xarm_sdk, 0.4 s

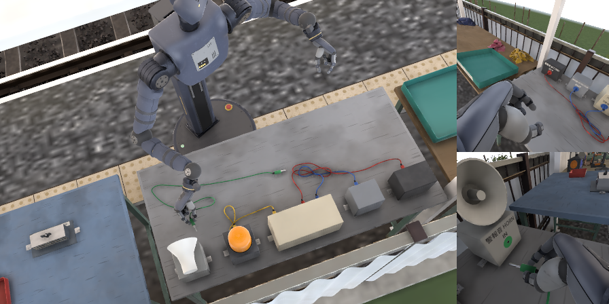R 528 -501 68, 67 -16 -73, -24 -97 0, 3, tips 16 33 124, 16 58 126, 7 45 64, -10 43 57, -22 42 52. L 478 344 262, 44 -60 -67, -81 -58 0, 13, tips 15 -27 124, 15 -67 125, 7 -44 74, -10 -40 66, -21 -39 60. Base. Camera 1123 -604 1930, -35 21 -91, 67 74 -9
right.set_servo_cartesian([528.4, -501.1, 68.2, -179.9, -43.2, -13.9])
right.set_gripper_position(31)
right.move_thumb(16.1, 32.7, 124.5)
right.move_index(15.7, 57.5, 126.1)
right.move_middle(6.6, 44.8, 63.7)
right.move_ring(-10.0, 43.1, 56.9)
right.move_little(-21.6, 41.9, 51.6)
left.set_servo_cartesian([477.8, 344.4, 262.5, -179.7, -48.1, -54.6])
left.set_gripper_position(114)
left.move_thumb(15.0, -27.5, 124.3)
left.move_index(15.2, -66.8, 125.2)
left.move_middle(6.5, -43.8, 73.6)
left.move_ring(-9.7, -40.0, 66.0)
left.move_little(-20.9, -38.7, 59.9)
base.move(0.0, 0.0, 0.0)

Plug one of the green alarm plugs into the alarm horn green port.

right.set_servo_cartesian([538.8, -556.9, 52.6, -180.0, -43.1, -22.8])
right.set_gripper_position(0)
right.move_thumb(17.1, 42.8, 121.5)
right.move_index(16.7, 48.3, 123.1)
right.move_middle(6.6, 44.8, 63.9)
right.move_ring(-10.2, 42.6, 56.4)
right.move_little(-21.6, 42.1, 51.4)
left.set_servo_cartesian([477.9, 344.4, 262.6, -179.7, -48.1, -54.7])
left.set_gripper_position(113)
left.move_thumb(15.0, -27.6, 124.3)
left.move_index(14.7, -67.3, 125.2)
left.move_middle(6.5, -43.9, 73.8)
left.move_ring(-9.8, -40.3, 65.2)
left.move_little(-20.7, -38.6, 60.0)
